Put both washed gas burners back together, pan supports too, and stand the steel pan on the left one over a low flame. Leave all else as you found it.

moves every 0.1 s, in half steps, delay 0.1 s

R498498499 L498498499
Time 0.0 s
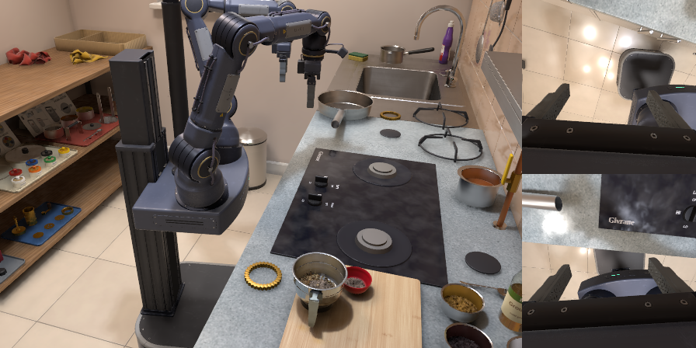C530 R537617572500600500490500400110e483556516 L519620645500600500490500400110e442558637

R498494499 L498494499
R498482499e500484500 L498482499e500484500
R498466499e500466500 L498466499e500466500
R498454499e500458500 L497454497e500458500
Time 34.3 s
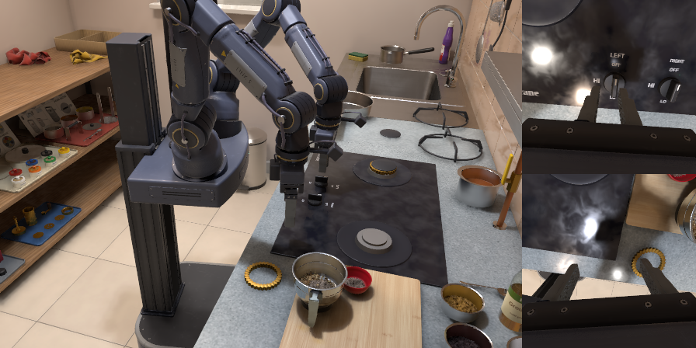C530 R514636442500600500494500400086e462533481 L544648521500600500472500404026e512549580

R454544429498524500500 L534448572
R460538438498520500500 L534452570
R465530451500516500500 L531454567500500500500
R475518467500510500500 L526462555
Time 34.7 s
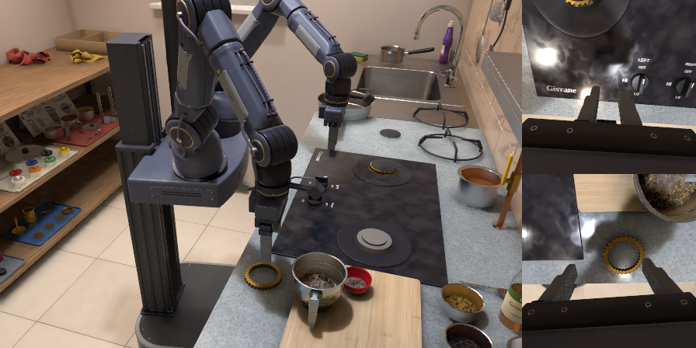C530 R504647427500600500477500403093e470536475 L552637535500600500472500404026e511544593

R488508484 L519470543
R497502497498502499500 L514478532
R499498502 L506488517
hold
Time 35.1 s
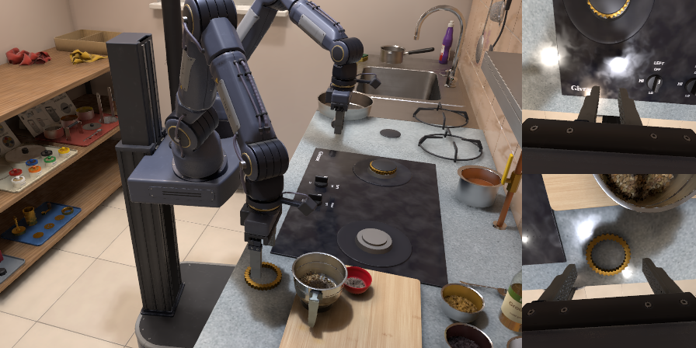C530 R501650422500600500472500404093e473538473 L557630544500600500472500404026e510541600

hold
hold
R499520504
R499538504
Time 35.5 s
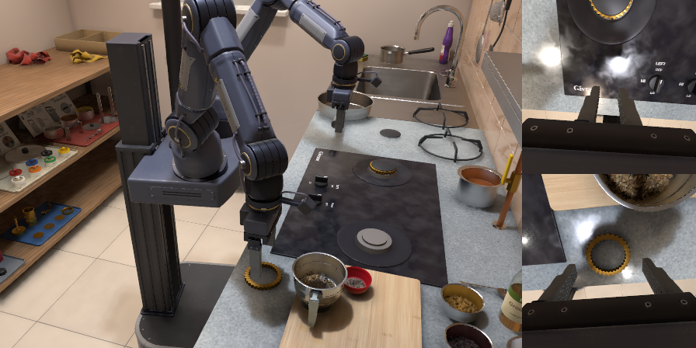C530 R501649422500600500472500404093e472538473 L557630545500600500472500404026e510541600

R499540502
R499532502
R499528502500500500500
R499524502
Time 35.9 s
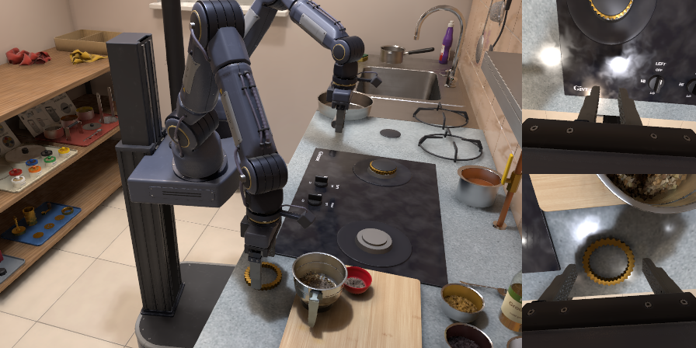C530 R501658422500600500472500404093e477541470 L557630545500600500472500404026e510541600

R499514502
hold
hold
R499496502500500500467
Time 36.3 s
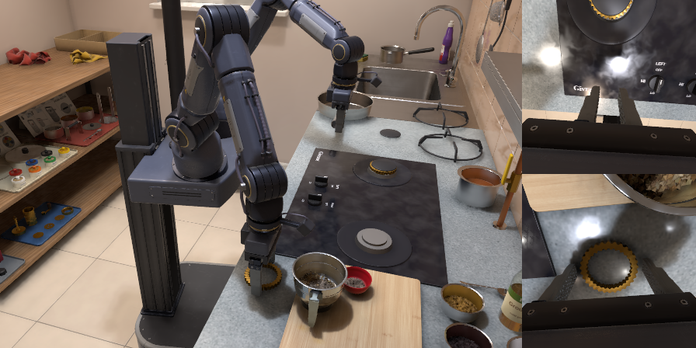C530 R501662422500600500472500404093e479543468 L557630545500600500472500404026e510541600

hold
R498498500
hold
hold
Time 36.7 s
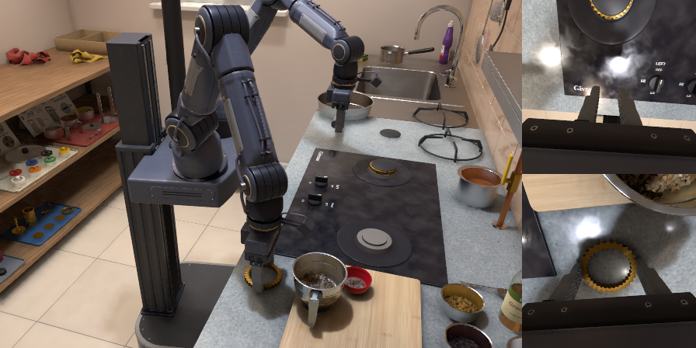C530 R501661422500600500472500404075e479543468 L557630545500600500472500404026e510541600

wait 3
R499476502
R498450509
R495434530500502500500
R499434554500506500500
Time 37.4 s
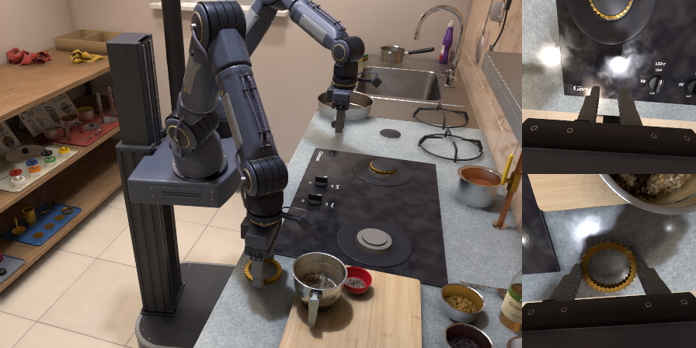C530 R501656422500600500472500404075e476540471 L557630545500600500472500404026e510541600

R520440567500508500500
R548454571500508500500
R572474561500508500500
R588490550502508500500
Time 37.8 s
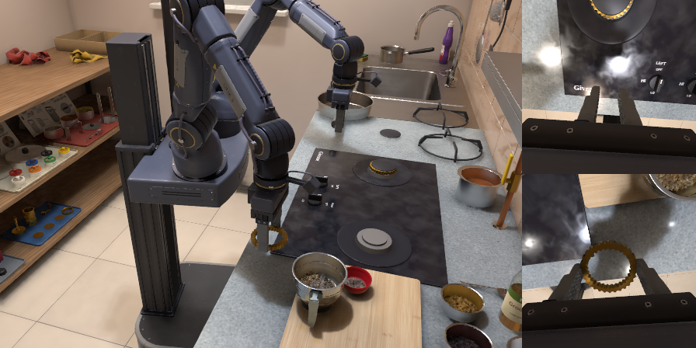C530 R506644436500600499467500406075e466534479 L557630545500600500472500404026e510541600

R597498544502508500500e564510511
R599500542500508500500
R599502536500506500500
R602504531500504498500 L497498503
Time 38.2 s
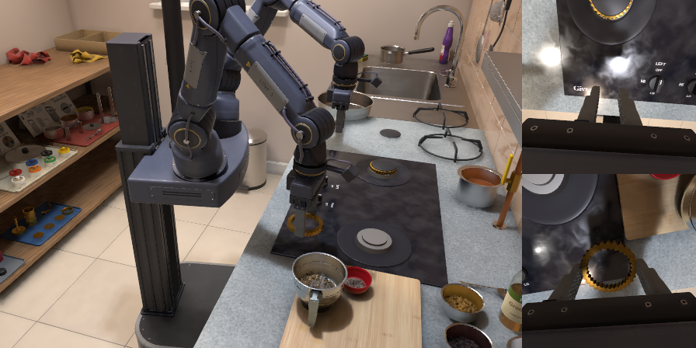C530 R527643445500600500461500408075e477536482 L557630545500600500472500404026e510541600

R600510521500504498500
R603512518500504498500
R595512512500504498500
R589512509500504500500
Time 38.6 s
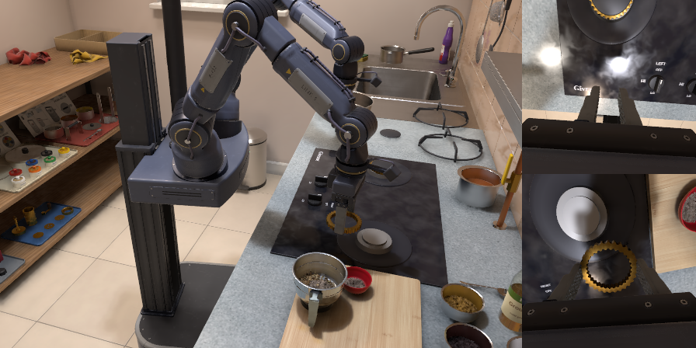C530 R550646450500600500458500409075e494542483 L557630545500600500472500404026e510541600

R565510507
R547506505500502498500
R523502503
hold
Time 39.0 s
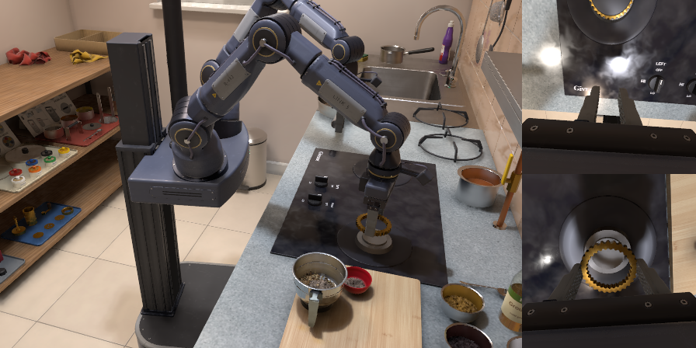C530 R566648451500600500456500410075e506550484 L557630545500600500472500404026e510541600

hold
hold
R498512500
R498528499
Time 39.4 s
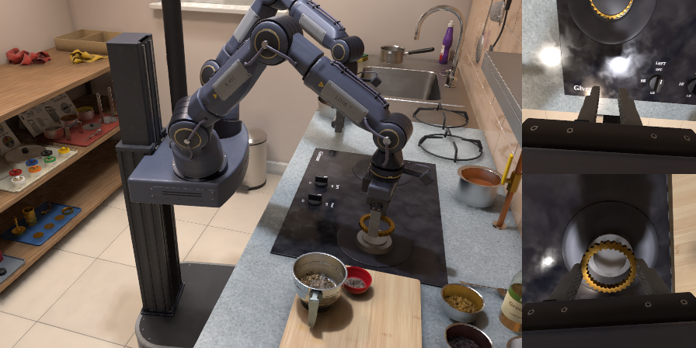C530 R567649451500600500455500410075e506551484 L557630545500600500472500404026e510541600

R498530500
R496522501
R497518503
R499516502500500500515
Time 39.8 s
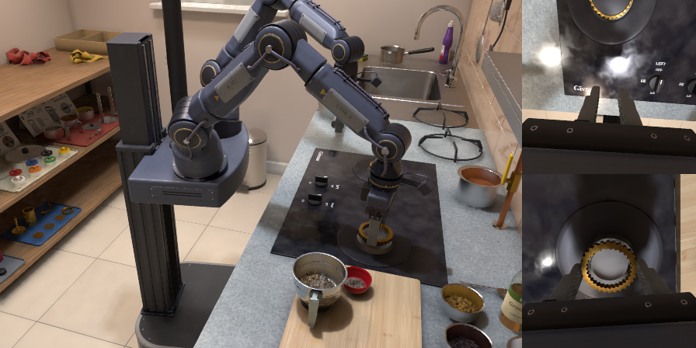C530 R566655451500600500456500410075e508553483 L557630545500600500472500404026e510541600

R499508502
hold
hold
hold
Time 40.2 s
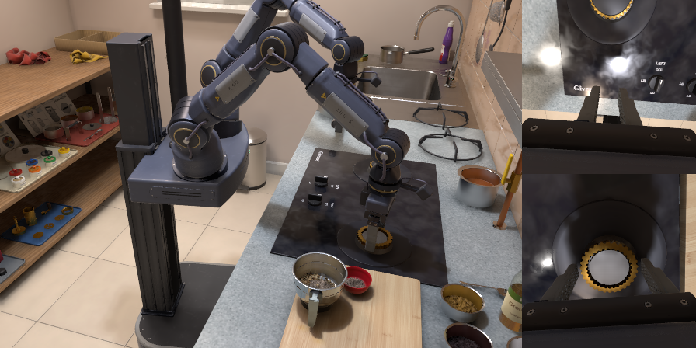C530 R566657451500600500455500410090e509554483 L557630545500600500472500404026e510541600

hold
R498480500
R498460500
R499442502
R499432502
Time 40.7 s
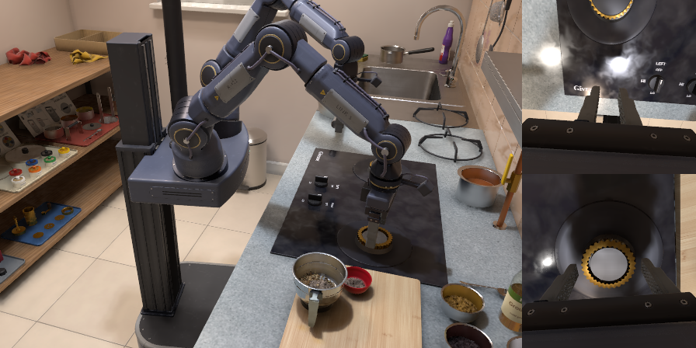C530 R566653451500600500456500410090e508553483 L557630545500600500472500404026e510541600

R499420502
R499416502
R499422502
R497432503
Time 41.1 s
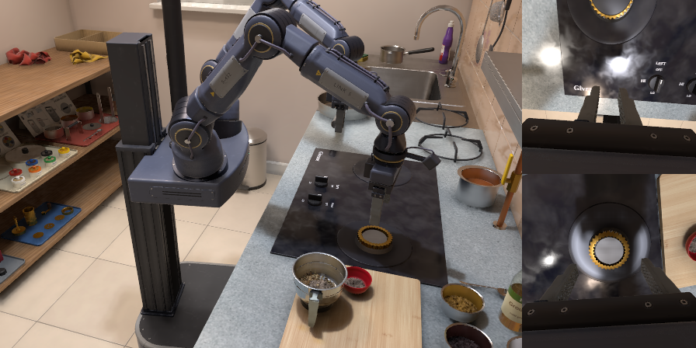C530 R566637451500600500455500410090e502547485 L557630545500600500472500404026e510541600

R496448501
R498464500
R499482502
hold
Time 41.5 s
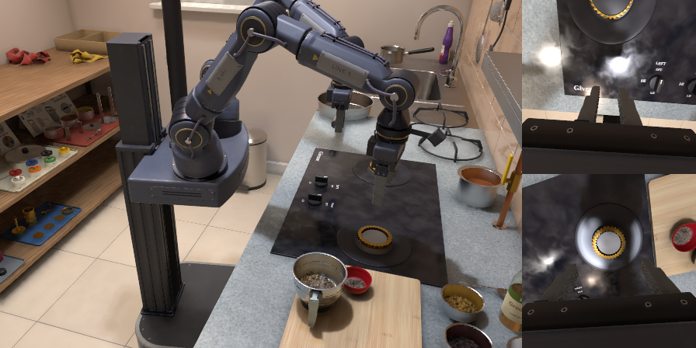C530 R566625451500600500455500410090e499545486 L557630545500600500472500404026e510541600

hold
hold
B500500495
B499501486
R498498500 B498502476
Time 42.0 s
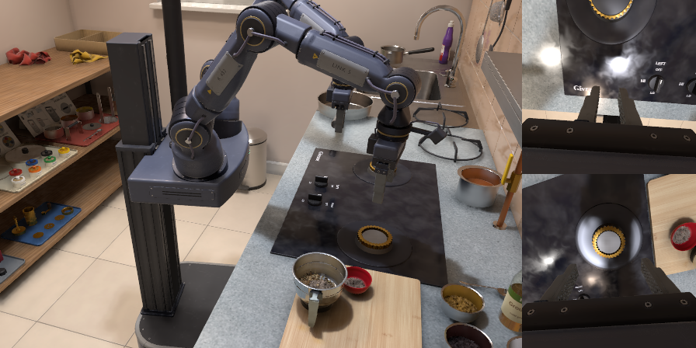C530 R566625450500600500455500411090e499545485 L557630544500600500471500404026e510541600

B497502467
B496503458
B496504450
B496504442
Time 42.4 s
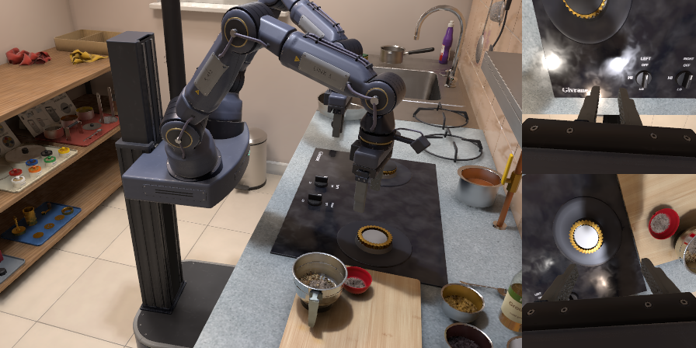C530 R553625440500600500447500415090e490545481 L554630535500600500462500407026e512541594

B495504435
B494505431
B494505426
B494505423
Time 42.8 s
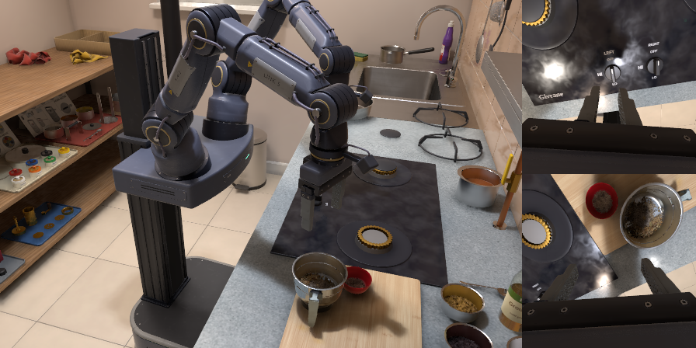C530 R525625423500600500431500427090e471545476 L544630516500600500445500417026e515541583

B494506420
B494506419
B494505421
B494505424
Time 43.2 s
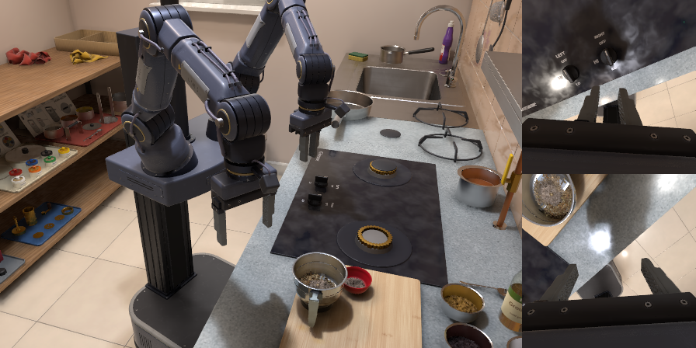C530 R487625410500600500416500446090e447545475 L527630496500600500426500432026e515541568

B494505426
B494505431
B495505435
B495504441
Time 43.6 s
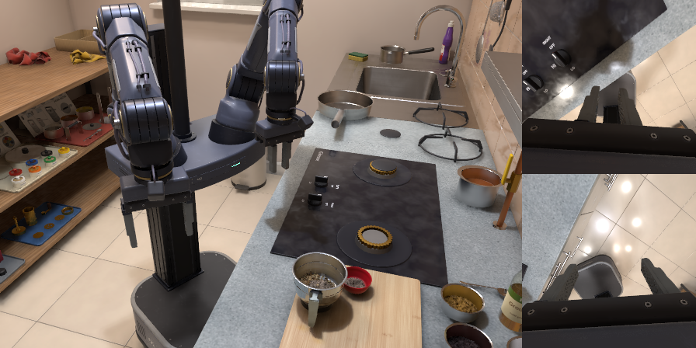C530 R449625407500600500406500466090e425545479 L508630481500600500413500450026e512541554

B496503449
B497503457
B497503467
B498502477
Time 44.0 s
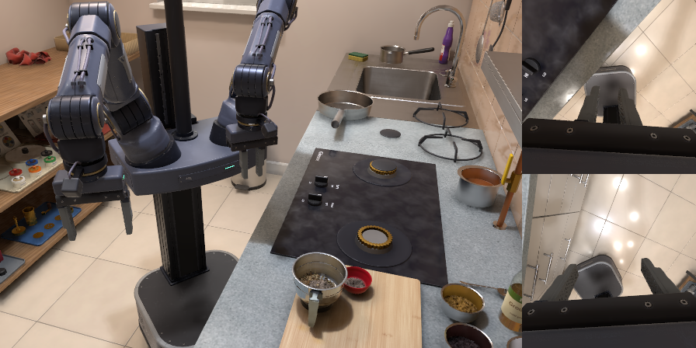C530 R423625410500600500402500482090e410545485 L492630474500600500406500465026e508541545

B499501486
hold
hold
hold
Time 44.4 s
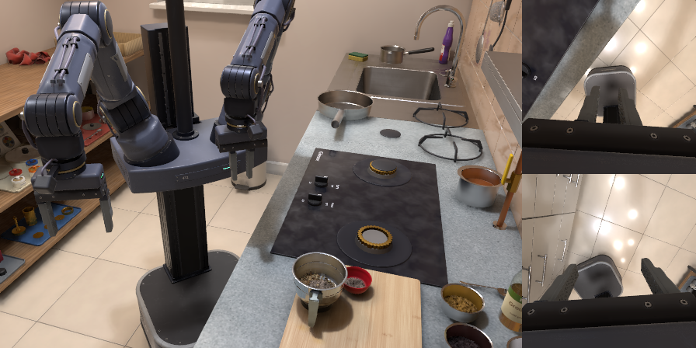C530 R415625412500600500401500487090e406545487 L488630472500600500405500469026e507541543

hold
L515500519500500500540
L534504537498498499540
L551506556498496499540
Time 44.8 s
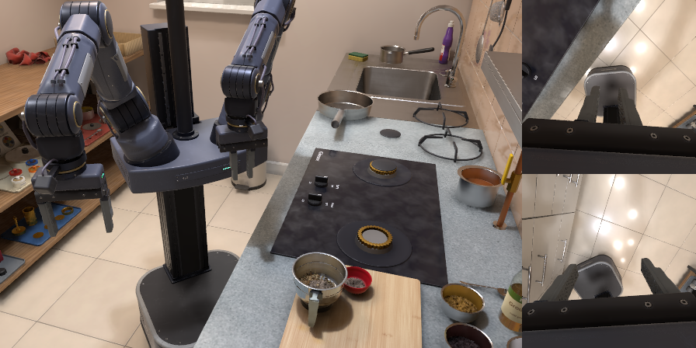C530 R415625412500600500401500486090e406545487 L489630474500600501405500469026e507541544

L557508566498496499540
L567508574498496499540
L570508578498496499540
L570510576498496499537
